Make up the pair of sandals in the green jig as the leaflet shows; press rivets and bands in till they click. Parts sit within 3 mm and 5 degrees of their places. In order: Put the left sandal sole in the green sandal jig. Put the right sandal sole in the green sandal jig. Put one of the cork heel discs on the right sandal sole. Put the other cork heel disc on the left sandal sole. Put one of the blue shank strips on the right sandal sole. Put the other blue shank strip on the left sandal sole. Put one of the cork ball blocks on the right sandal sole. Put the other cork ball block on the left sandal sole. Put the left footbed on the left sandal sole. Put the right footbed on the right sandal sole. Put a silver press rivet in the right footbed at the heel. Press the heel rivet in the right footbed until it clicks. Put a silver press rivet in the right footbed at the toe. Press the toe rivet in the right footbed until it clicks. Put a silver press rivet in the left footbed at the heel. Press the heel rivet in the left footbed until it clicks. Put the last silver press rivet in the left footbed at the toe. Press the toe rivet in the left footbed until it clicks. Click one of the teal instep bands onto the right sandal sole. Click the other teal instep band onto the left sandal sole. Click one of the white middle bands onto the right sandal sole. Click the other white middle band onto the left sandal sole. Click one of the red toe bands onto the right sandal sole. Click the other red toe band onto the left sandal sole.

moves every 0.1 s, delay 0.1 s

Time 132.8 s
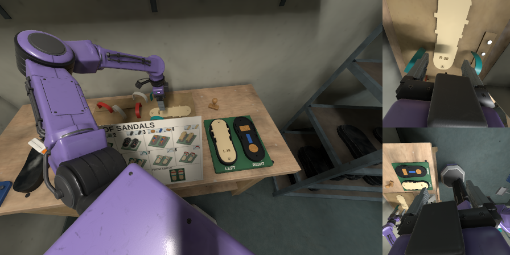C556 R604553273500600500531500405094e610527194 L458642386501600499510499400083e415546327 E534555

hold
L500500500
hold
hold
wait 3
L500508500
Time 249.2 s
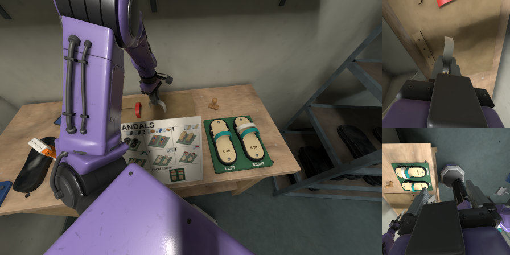C556 R604553273500600500531500405094e609527194 L456629376500600501532500595019e466518315 E534555

L569497482500489499500
L568497480500489499500
L568497478500488499500
L567497476499488499500e527501476
L567497474499489499500e517499480
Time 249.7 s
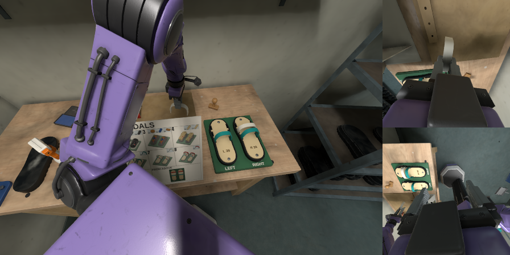C556 R604553273500600500531500405094e609527194 L485628368500600501515499599019e482518305 E534555

L566497473500489500500e508497485
L565497472500489500500e504497488
L565497471500488500500e504498491
L565497471500488499500e505500494
L564498472500489499500e506502498
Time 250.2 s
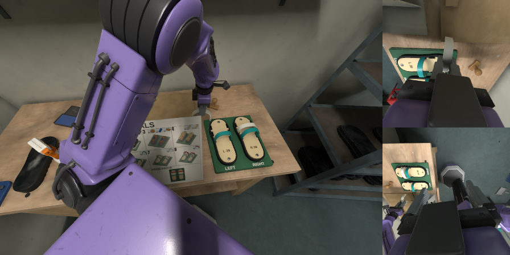C556 R604553273500600500531500405094e609527194 L513627357499600500499500600019e488518298 E534555

L557502475500490499500e509506500
L548509478500491499500e514511500
L534518484e514514504
L522525490500496499500e511515510
L512526495e508514512
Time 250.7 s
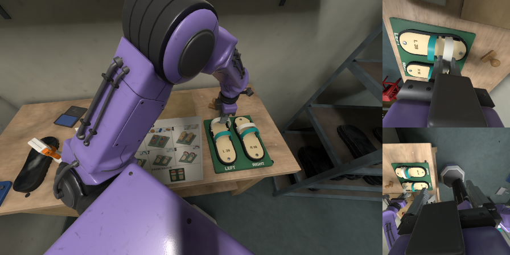C556 R604553273500600500531500405094e609527194 L534631348500600500486500599019e493522298 E534555

L505522499e506511510
L501514500e504507506
L500507499500500500500
hold
L500500499
